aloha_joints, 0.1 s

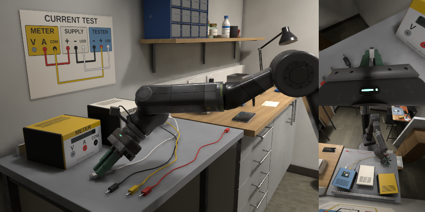R joints 3 42 53 41 52 -59, 790 34 23, 58 49 -65, 65 -76 0, 15. Torso joints 207. Camera 477 668 369, 21 -95 -24, -98 -22 -2
[0.044, 0.731, 0.921, 0.711, 0.914, -1.023, 0.13, 0.207]

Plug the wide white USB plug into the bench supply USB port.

[0.050, 0.670, 0.937, 0.639, 0.893, -0.898, 0.00, 0.207]
